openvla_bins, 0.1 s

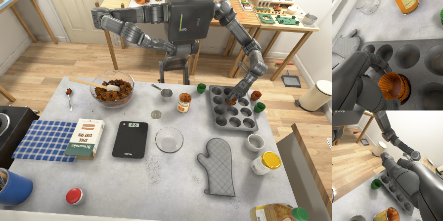R -23 -294 893, 20 49 85, 91 -41 2, 0, tips 64 96 80, 23 81 105, 5 84 111, -13 78 106, -32 68 91. L 422 -81 1056, -4 57 82, 76 -52 40, 52, tips 15 -13 124, 24 -79 125, 6 -81 125, -10 -41 60, -22 -41 54. Base. Camera 865, 4 -57 -82

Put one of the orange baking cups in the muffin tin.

128 128 128 128 128 128 0 128 128 128 128 128 128 128 128 128 128 128 128 128 128 128 125 120 123 128 128 128 100 128 128 128 128 128 128 128 128 128 128 127 127 128 128 128 128 128 128
